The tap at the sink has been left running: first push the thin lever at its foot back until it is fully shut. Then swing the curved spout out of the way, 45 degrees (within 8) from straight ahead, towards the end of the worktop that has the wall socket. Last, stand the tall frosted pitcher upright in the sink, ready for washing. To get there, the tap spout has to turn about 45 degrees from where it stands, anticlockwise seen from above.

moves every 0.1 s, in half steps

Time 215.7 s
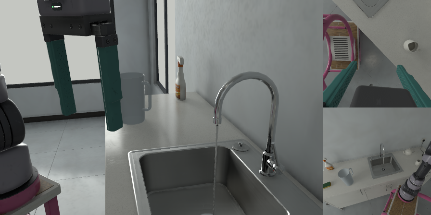C519 R479535337503600505578501438080e405458397

R543534583515520493500
R545538588517522493500
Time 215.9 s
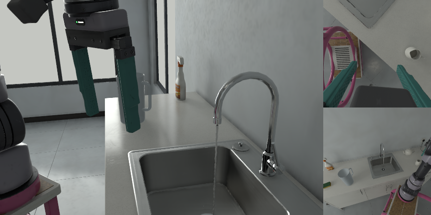C519 R484539346506599511573503432080e405457398

R546538590516522491500
R545536588516522491500
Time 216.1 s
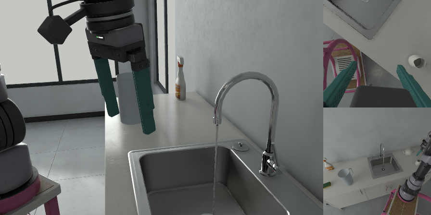C519 R490543356510598515568504426080e405457399

R545538588516522491500
R545538588516522491500
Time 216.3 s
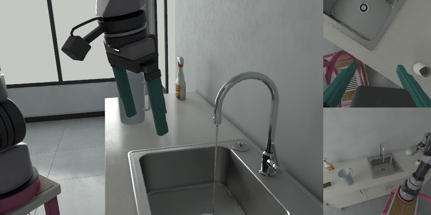C519 R495548365515597520561507421080e405457400

R545536588516522491500
R545536588516522491500
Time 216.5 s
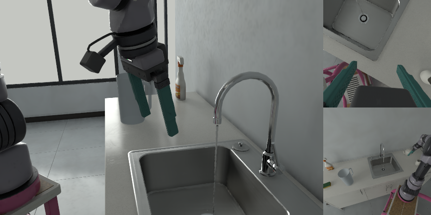C519 R500552375520595524555510417080e406457401

R546536586516522491500
R546536586516522491500
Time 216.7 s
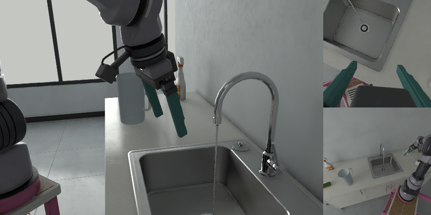C519 R506556384525593528548513413080e407458401

R546536586516522491500
R545536587516524491500
